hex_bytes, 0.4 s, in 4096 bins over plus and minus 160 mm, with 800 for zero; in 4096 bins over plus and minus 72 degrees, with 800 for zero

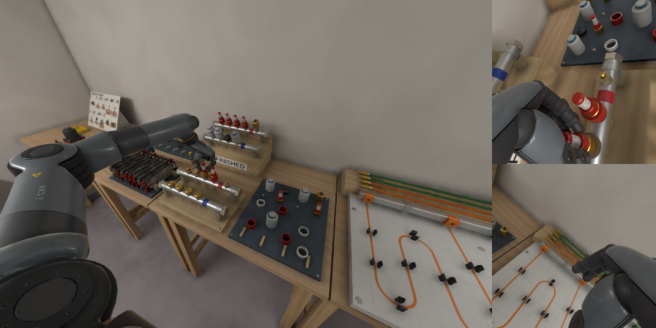R 470 175 101, 0 100 -1, 38 1 93, 96, tips 17 -13 122, 29 106 123, 6 107 125, -18 107 121. L -186 446 589, -18 98 -7, -93 -19 -31, 17, tips 17 -28 124, 25 -62 125, 6 -61 124, -14 -43 57. Base. Head 22 36. Camera 578, 0 58 81, 100 0 0

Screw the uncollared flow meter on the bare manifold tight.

8008008008008008000008008008008008008008008008008008008008057FE7FD7FE8A04EDC037FC86180C8027B48088007C1806800800800800800800800800
